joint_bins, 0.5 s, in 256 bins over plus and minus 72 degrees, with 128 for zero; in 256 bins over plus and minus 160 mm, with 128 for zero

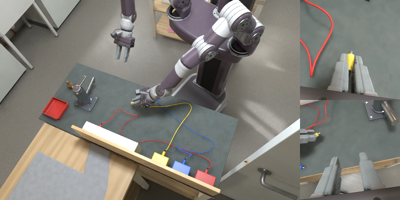R joints 28 29 8 137 131 36 8, 434 -278 186, 62 17 -76, 25 -97 -1, 34. L joints -22 39 83 18 95 23 61, 543 -103 50, 43 -59 -68, -81 -58 0, 12. Torso joints 803. Base. Camera 828 396 1163, -28 -36 -89, -66 75 -9

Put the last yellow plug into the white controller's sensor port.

128 128 128 128 128 128 128 93 128 120 129 134 125 128 131 0 128 128 128 128
